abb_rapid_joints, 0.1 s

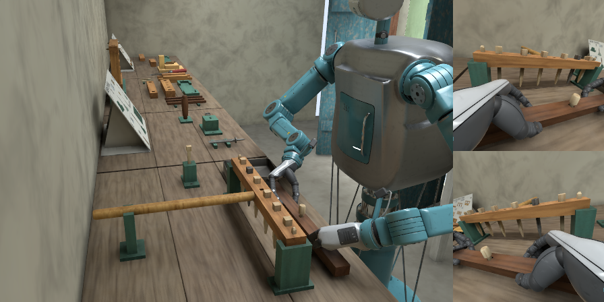R joints 52 18 -87 107 -5 -50 124, 417 135 30, 0 79 -61, 100 -1 -1, 31, tips 15 23 124, 21 68 125, 4 69 125. L joints -9 45 17 101 97 -57 -2, 417 341 32, 0 -75 -66, -100 0 0, 19, tips 16 -22 124, 16 -67 126, 6 -45 62. Torso joints 272. Base. Camera 844 1089 594, -23 -90 -37, -97 25 0
T_ROB_R: MoveAbsJ [51.7,17.7,-86.9,106.6,-4.5,-49.8,124.2], vmax, fine, tool0;
T_ROB_R: g_MoveTo 30.7;
T_ROB_R: Set_thumb [14.8,22.8,123.8];
T_ROB_R: Set_index [20.7,68.2,125.1];
T_ROB_R: Set_middle [3.8,68.9,124.8];
T_ROB_L: MoveAbsJ [-9.4,44.7,16.6,100.9,97.1,-56.7,-2.1], vmax, fine, tool0;
T_ROB_L: g_MoveTo 18.9;
T_ROB_L: Set_thumb [15.8,-22.5,124.5];
T_ROB_L: Set_index [16.4,-67.5,125.8];
T_ROB_L: Set_middle [6.3,-45.2,62.4];
Set_torso [271.6];
Set_base [0.0,0.0,0.0];

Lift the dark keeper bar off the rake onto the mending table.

T_ROB_R: MoveAbsJ [50.7,17.5,-86.8,105.2,-5.7,-48.6,124.4], vmax, fine, tool0;
T_ROB_R: g_MoveTo 16.0;
T_ROB_R: Set_thumb [16.4,40.5,119.3];
T_ROB_R: Set_index [21.0,57.1,122.6];
T_ROB_R: Set_middle [4.1,62.1,122.7];
T_ROB_L: MoveAbsJ [-9.1,43.9,15.9,99.7,97.0,-56.6,-3.7], vmax, fine, tool0;
T_ROB_L: g_MoveTo 4.2;
T_ROB_L: Set_thumb [16.9,-43.2,119.4];
T_ROB_L: Set_index [18.7,-46.7,119.5];
T_ROB_L: Set_middle [6.3,-45.2,62.3];
Set_base [0.0,0.2,0.0];
